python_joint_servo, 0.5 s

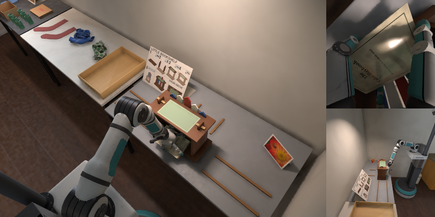R joints -18 68 95 51 -9 -34, 631 155 84, 39 0 -92, 92 0 39, 141, tips 0 -82 147, 106 -34 135, 46 61 148, -46 61 148, -108 -35 133. Torso joints 893. Base. Camera 143 -369 1365, 40 46 -79, 67 -73 -9
arm.servo_j([-0.315, 1.194, 1.659, 0.889, -0.157, -0.594])
arm.gripper.move(0.141)
arm.move_thumb(0.000, -0.082, 0.147)
arm.move_index(0.106, -0.034, 0.135)
arm.move_middle(0.046, 0.061, 0.148)
arm.move_ring(-0.046, 0.061, 0.148)
arm.move_little(-0.108, -0.035, 0.133)
torso.move(0.893)
base.move(0.000, 0.000, 0.000)

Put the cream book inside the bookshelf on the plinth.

arm.servo_j([-0.312, 1.235, 1.592, 1.020, -0.138, -0.738])
arm.gripper.move(0.125)
arm.move_thumb(0.000, -0.051, 0.149)
arm.move_index(0.100, -0.032, 0.140)
arm.move_middle(0.050, 0.038, 0.148)
arm.move_ring(-0.050, 0.038, 0.148)
arm.move_little(-0.102, -0.033, 0.138)
